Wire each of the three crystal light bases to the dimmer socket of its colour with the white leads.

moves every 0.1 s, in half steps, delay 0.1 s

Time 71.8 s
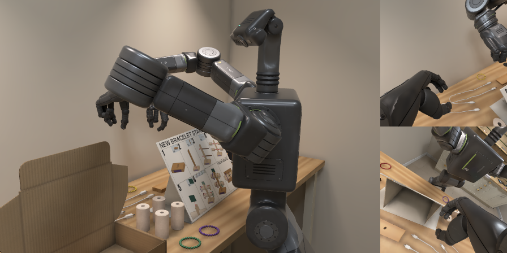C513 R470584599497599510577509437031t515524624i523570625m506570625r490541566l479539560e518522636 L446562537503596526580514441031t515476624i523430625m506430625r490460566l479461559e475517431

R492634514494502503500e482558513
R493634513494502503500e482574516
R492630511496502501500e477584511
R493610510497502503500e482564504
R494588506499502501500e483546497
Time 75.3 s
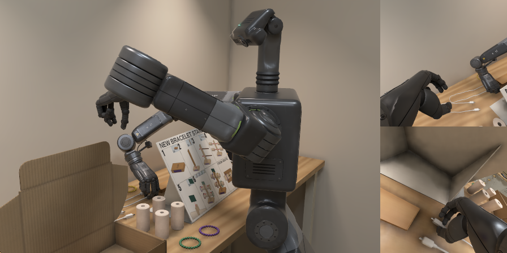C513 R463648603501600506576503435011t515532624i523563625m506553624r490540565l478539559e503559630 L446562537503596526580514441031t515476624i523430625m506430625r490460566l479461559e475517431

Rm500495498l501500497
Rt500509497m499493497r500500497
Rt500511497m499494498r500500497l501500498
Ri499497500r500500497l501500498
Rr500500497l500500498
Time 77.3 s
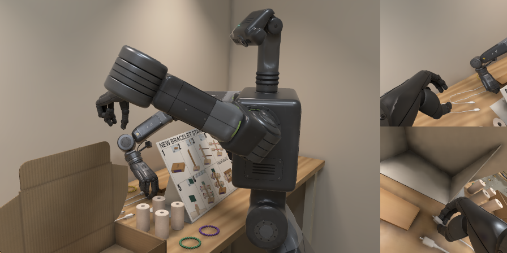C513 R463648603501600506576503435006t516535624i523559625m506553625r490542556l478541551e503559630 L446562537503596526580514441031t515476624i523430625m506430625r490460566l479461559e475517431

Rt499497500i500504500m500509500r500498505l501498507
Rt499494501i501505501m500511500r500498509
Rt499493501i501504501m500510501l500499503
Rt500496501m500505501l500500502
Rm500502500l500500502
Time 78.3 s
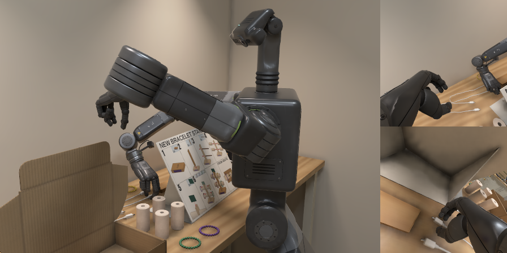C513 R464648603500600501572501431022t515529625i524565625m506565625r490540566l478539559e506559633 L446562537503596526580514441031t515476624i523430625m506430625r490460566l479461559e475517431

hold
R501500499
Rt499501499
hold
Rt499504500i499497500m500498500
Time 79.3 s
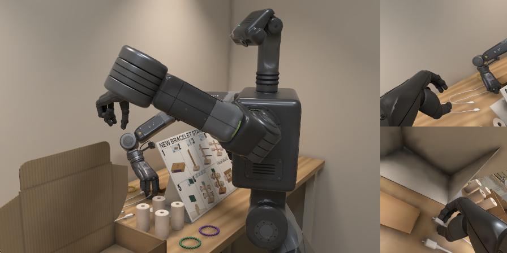C513 R463648603500600501572500430010t515533625i524558626m506558625r490540566l478539559e506560633 L446562537503596526580514441031t515476624i523430625m506430625r490460566l479461559e475517431

Rt500502500m500495500
Rt500506498i499498499m500499499
Rt501512496i499496498m500497498r500501498l501500498
Rt501517494i498494497m499495497r500500497
Ri499493497m499494497r500500497l501501497
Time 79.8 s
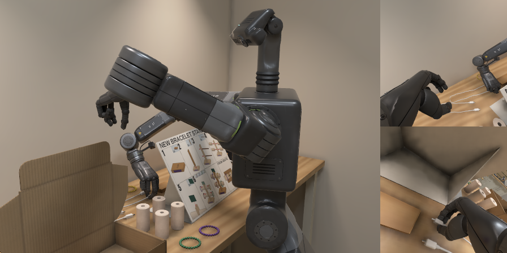C513 R464648603500600500572500430006t515535624i524557626m506556625r490540564l479539558e506560633 L446562537503596526580514441031t515476624i523430625m506430625r490460566l479461559e475517431

Rt502515495i498492497m499493496r500500497
Rr500500497l501500498
Rt502515495m500494497r500500497l500500498
hold
Rr500500497l500500498
R501490499
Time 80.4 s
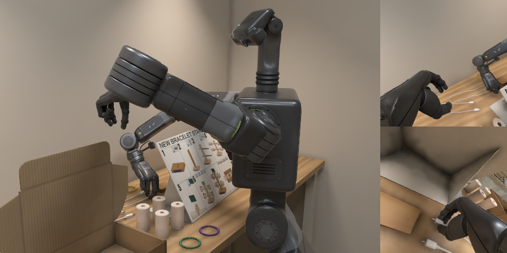C513 R464648603500600500572500430006t514535624i523557625m506556625r490540560l479540554e506560633 L446562537503596526580514441031t515476624i523430625m506430625r490460566l479461559e475517431

R501472499r500501497l500501498
R507452507500498503500t502513496i499493498l500501498
R520440520500494508500t501511497i499494498m500496498
R536442541499488513500r499501499l500501499e551450545
R550452558499484516500
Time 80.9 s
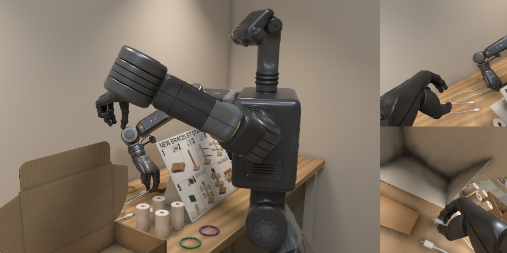C513 R466639606496600500574503432006t514535624i524557626m506556625r490541557l478541552e512552639 L446562537503596526580514441031t515476624i523430625m506430625r490460566l479461559e475517431

R558466569497482517500t502511497m500495498r500502499e587480558
R561476575497482520500e599500559
R563484579497480520500
R564486578497480520500
R560490570497482517500
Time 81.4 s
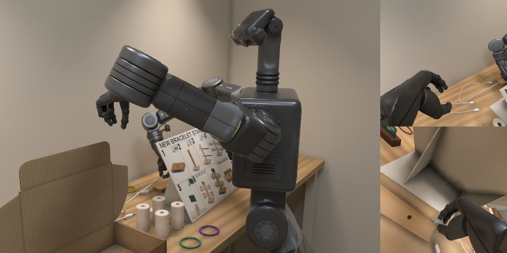C513 R479632624480598496582514445006t515535624i524557626m506556625r490543556l478542551e536549653 L446562537503596526580514441031t515476624i523430625m506430625r490460566l479461559e475517431

R553492563497486514500
R536494544497490508500
R518494521500496503500
hold
hold
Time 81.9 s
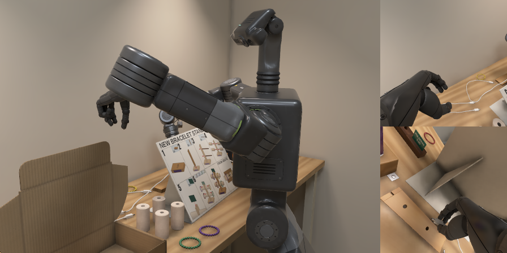C513 R489631636472596492585521452006t515535624i524557626m506556625r490543556l478542551e548550656 L446562538502596526580514441031t515476624i523430625m506430625r490460566l479461559e475517431

hold
hold
hold
R501498496
R499498496 B500500499
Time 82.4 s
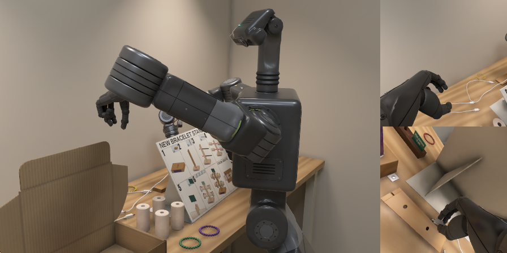C513 R488631636472596492585521452006t515535624i524557626m506556625r490543556l478542551e548550656 L446562538503596526580514441031t515476624i523430625m506430625r490460566l479461559e475517431

R496498493500498500500 B500500498
R493498493 B500499496
R493498490500498500500 B500499495
R491498492500498500500 B500499493
R490496490500496500500 B501499492
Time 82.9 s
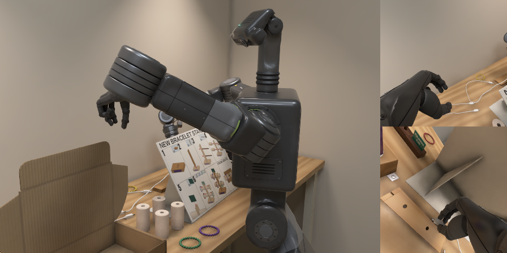C513 R488631636473596492585520452006t515535624i524557626m506556625r490543556l478542551e548550656 L446562539503596526579514440031t515476624i523430625m506430625r490460566l479461559e474517433

R487496487 B501499490
R484498485500496500500 B500499489
R482498485500496500500 B500499488
R482496482501494501500 B500499488
R479496482501494501500 B501498486
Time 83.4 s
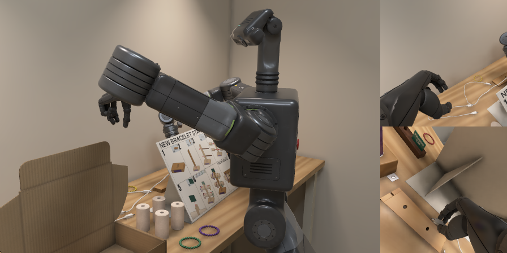C513 R488631636472596492585520452006t515535624i524557626m506556625r490543556l478542551e548550656 L447562544504596526576514437031t515476624i523430625m506430625r490460566l479461559e471517437

R477498480500494500500 B501498485
R474498480500494500500 B501498484
R473498479500492500500 B500498483
R472496475499492501500e463492489 B500498482
R473496473499492501500 B501498480
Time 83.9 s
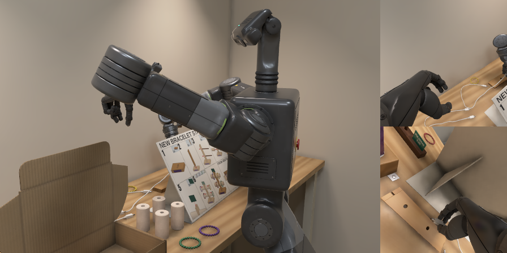C513 R488631636472596492585520452006t515535624i524557626m506556625r490543556l478542551e548549655 L448562552506596526573514433031t515476624i523430625m506430625r490460566l479461559e466517443

R472496475501492501500 B501498480
R467498473501492501500 B501497479
R466498472500492500500 B501497478
R466498472500490500500 B501498477
R466498472500490500500 B501498477
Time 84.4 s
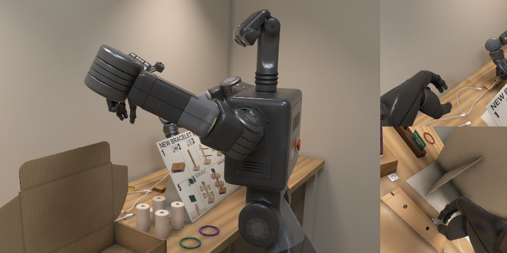C513 R488631636472596492585521452006t515535624i524557626m506556625r490543556l478542551e548549654 L451562561507596525567514427031t515476624i523430625m506430625r490460566l479461559e460517451

R463496469500490500500 B501497476
R463496469500490500500 B501497475
R463498469500490500500 B500497475
R463498469501490501500 B500497475
R462496468501490501500 B501497475
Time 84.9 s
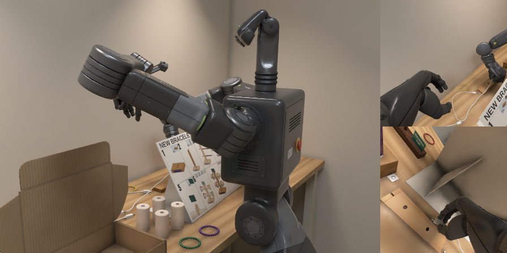C513 R489631636472596492585520452006t515535624i524557626m506556625r490543556l478542551e549550652 L455562571510596525561514422031t515476624i523430625m506430625r490460566l479461559e454517461

R460496469500490500500 B501497474
R459498468500490500500 B501497474
R459498468500490500500 B501497474
R462498468500490500500 B501497474
R462498468499490501500 B501497474
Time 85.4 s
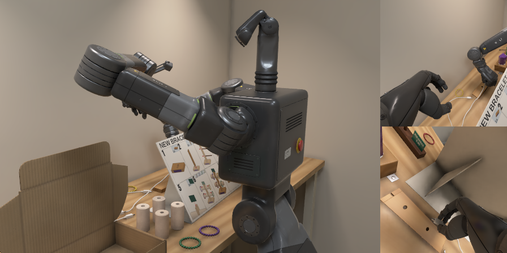C513 R489631636473596492585520451006t515535624i524557626m506556625r490543556l478542551e549551649 L460562582512596524553514416031t515476624i523430625m506430625r490460566l479461559e449517472

R462498468500488503500 B501497473
R462498468501488501500 B501497474
R460498469500490500500e449500475 B501497474
R460498469500490500500 B501497475
R460496469500490500500 B501497474
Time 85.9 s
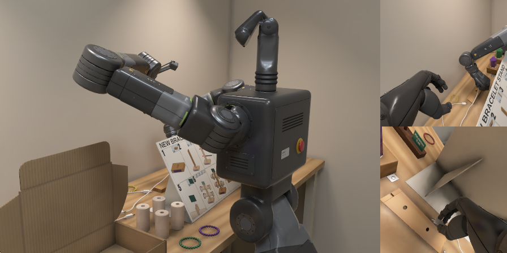C513 R489631636472596492585521451006t515535624i524557626m506556625r490543556l478542551e550552646 L466562592514596522545514412031t515476624i523430625m506430625r490460566l479461559e445517484

R463496469500490500500 B501497475
R465498470500490500500 B501497476
R466498472501490501500 B501497477
R466498472501492501500 B501498477
R467498473500492500500 B501498477
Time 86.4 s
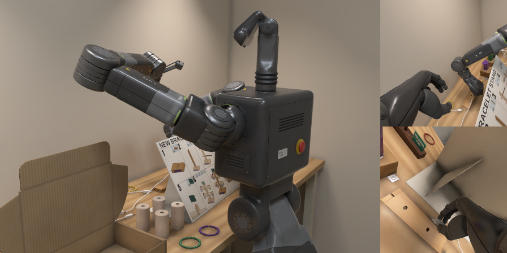C513 R489631636472596492585521451006t515535624i524557626m506556625r490543556l478542551e551553642 L472562601516596521537514408031t515476624i523430625m506430625r490460566l479461559e442517495

R467498473500492500500 B500498478
R469498475500492500500 B500497479
R470498476501492501500 B501498480
R473498476500492500500 B501498481
R473498479500492500500 B501498482
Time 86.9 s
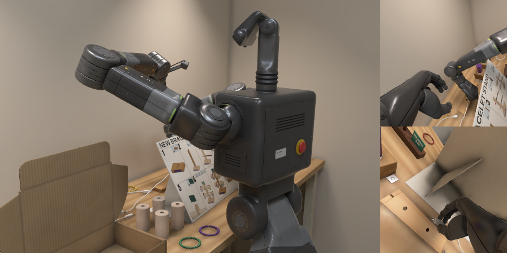C513 R489631636472596493585521451006t515535624i524557626m506556625r490543556l478542551e551555638 L478562608517596520530514406031t515476624i523430625m506430625r490460566l479461559e440517505

R474498480500492500500 B501498483
R479496482501494501500 B501498484
R479498482501494501500 B500498485
R480498483500494500500 B500498486
R483498486 B500499488
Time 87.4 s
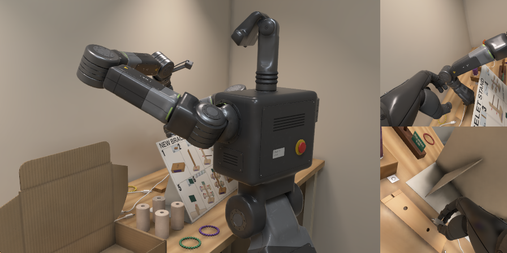C513 R489631636472596493585521451006t515535624i524557626m506556625r490543556l478542551e551556635 L483562613519596519525514404031t515476624i523430625m506430625r490460566l479461559e439517512

R486498486499496501500 B501499489
R486498486 B501499490
R489498489500496500500 B500499491
R491498492500496500500 B500499492
R494498492 B500499494
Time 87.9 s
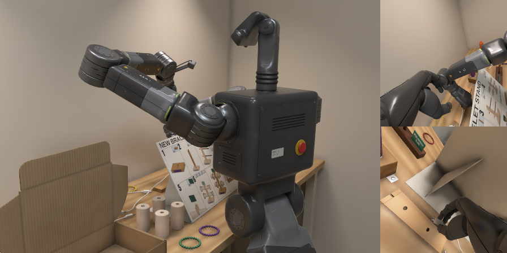C513 R489631636472596492585520451006t515535624i524557626m506556625r490543556l478542551e551557632 L486562616519596518521514403031t515476624i523430625m506430625r490460566l479461559e439517517

R496496493501498501500 B500499495
R497498497 B500500497
R499496499 B500500498
R500498497
hold
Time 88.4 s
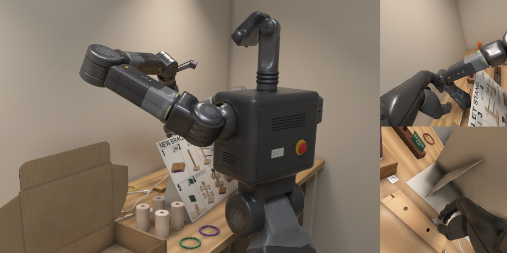C513 R489631636472596493585521451006t515535624i524557626m506556625r490543556l478542551e551557632 L487562617520596518520514403031t515476624i523430625m506430625r490460566l479461559e439517518

hold
hold
L494532503t500497500i500503500m500503500
L484568507500502503500i500501500m500502500
L475600509499504504500t501492499i500503500m500504499r500499498l500500499
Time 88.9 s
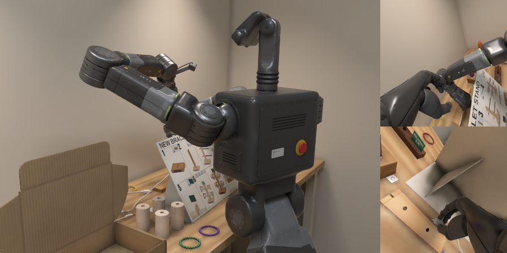C513 R489631636472596493585521451006t515535624i524557626m506556625r490543556l478542551e551557632 L486568617519597518520514403027t515474624i523431625m506432625r490460566l479461559e438520519

L468612510499504507500t499500500i501500500m500501500r500499500l500500501e482552516
L463620511497504508500t500496499i500503499m500503499r500500499l500500499e485552518
L459616513497504508500t500502500i500501500m500500501r500500501l500500501e486552517
L453614516497506511500e487556518
L445610519497508514500t500503501e492556523
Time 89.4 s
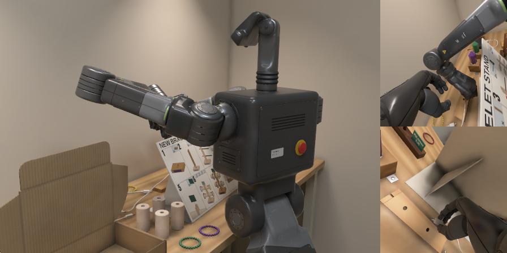C513 R489631636472596493585521451006t515535624i524557626m506556625r490543556l478542551e551557632 L475598621513598515515513402023t515472624i524433625m506434626r490460566l479461559e434534523

L436602521497510517500e497544525
L428584524497510517500
L429548523499510516500
L441514520499508513500
L465494513
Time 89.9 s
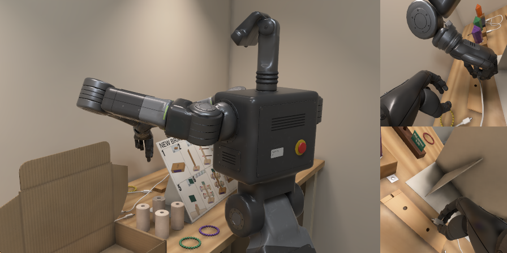C513 R489631636472596493585521451006t515535624i524557626m506556625r490543556l478542551e551557632 L457616626502599511505511401025t515474625i524433625m506433626r490459566l479461560e434540528

L487494504
hold
hold
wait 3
L507496501
hold
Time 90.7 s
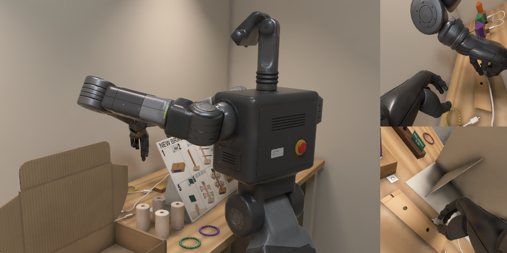C513 R489631636472596493585521451006t515535624i524557626m506556625r490543556l478542551e551557632 L456615627501599511504511401025t515474625i524433625m506433626r490459566l479461560e434539528

hold
hold
L504528484494500497500t500498500i500502500m500501500
Rt503511496i499495498 L504562470487500496500t500495499m500503499l500500499
L504594459482500493500t500498500m500501500l501500500
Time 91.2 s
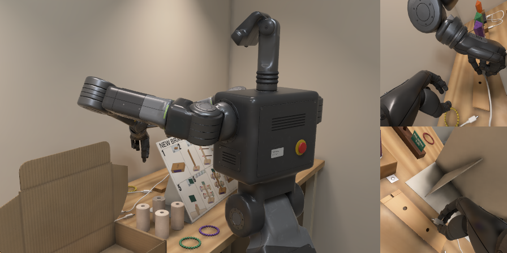C513 R489631636472596493585521451006t515535624i524557626m506556625r490543556l478542551e551557632 L456621624502600507504507400022t515472624i524435625m506434626r490459566l479461560e434541529

L505600460482500493500
L504602465484500493500t500501500e496558510
L506592475490500496500e499562507
L504574484e500552506
L504550496e504536513
